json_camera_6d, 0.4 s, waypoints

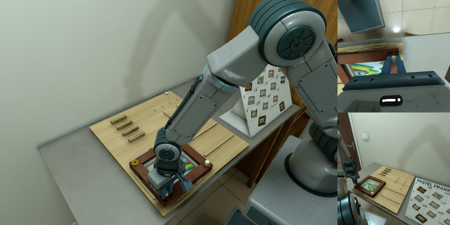R -9 254 707, -4 78 63, -75 39 -53, 15. Base. Camera 731, 4 -77 -63
{"arm": {"position": [-0.009, 0.254, 0.707], "rotation": [0.656, 0.493, -0.571, -0.754, 0.390, -0.529], "gripper": 0.015}, "base": [0.000, 0.000, 0.000]}

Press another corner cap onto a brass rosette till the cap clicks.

{"arm": {"position": [-0.010, 0.263, 0.714], "rotation": [0.656, 0.493, -0.572, -0.754, 0.390, -0.529], "gripper": 0.000}, "base": [0.000, 0.000, 0.000]}
